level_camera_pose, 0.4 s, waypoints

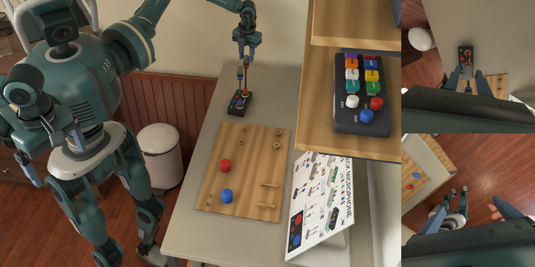R -339 619 567, 0 100 0, -60 0 -80, 110. L 137 921 1395, 0 100 1, 82 0 -58, 35. Base. Camera 1152, -4 69 72, 100 6 0
R415655392500600500440500420110 L534730599500600501582500442035 B500500500

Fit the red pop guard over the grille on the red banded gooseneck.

L533720592500600501581500441054
